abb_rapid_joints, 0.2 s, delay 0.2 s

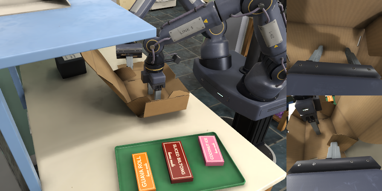R joints 22 37 18 98 42 42 66, 539 -104 54, 27 80 -53, 95 -32 1, 0. L joints -19 44 3 85 -24 60 28, 507 58 15, 0 0 -100, 12 99 0, 70. Torso joints 368. Base. Camera 830 719 542, -32 -75 -58, -92 40 -1
T_ROB_R: MoveAbsJ [21.9,36.6,18.3,98.2,41.8,41.6,66.2], vmax, fine, tool0;
T_ROB_R: g_MoveTo 0.0;
T_ROB_L: MoveAbsJ [-18.7,44.0,3.0,85.5,-24.2,60.1,27.8], vmax, fine, tool0;
T_ROB_L: g_MoveTo 69.9;
Set_torso [367.7];
Set_base [0.0,0.0,0.0];

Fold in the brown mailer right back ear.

T_ROB_R: MoveAbsJ [21.5,41.2,24.8,103.2,53.8,21.2,61.1], vmax, fine, tool0;
T_ROB_R: g_MoveTo 0.1;
T_ROB_L: MoveAbsJ [-18.6,44.6,2.9,85.8,-24.4,59.3,27.9], vmax, fine, tool0;
T_ROB_L: g_MoveTo 70.2;
